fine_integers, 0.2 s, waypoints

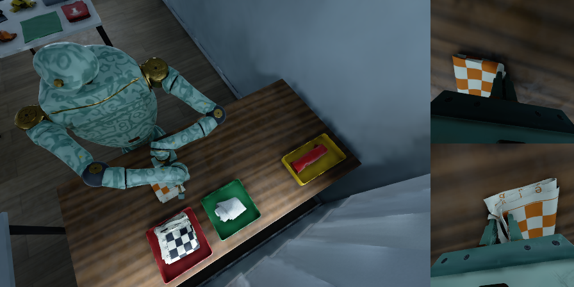R 458 95 16, -13 -14 -98, 0 -99 14, 24. L 364 88 38, 3 -9 -100, -1 100 -9, 4. Base. Camera 760 150 1005, -36 21 -91, 50 87 0
45776,9483,1597,29989,-122,-1891,2402,36447,8804,3845,-148,31095,-1464,356,0,0,0

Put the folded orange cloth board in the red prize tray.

45815,9068,1181,29858,-202,-1939,2273,36480,8747,3909,-151,31105,-1516,0,-4,-30,-13
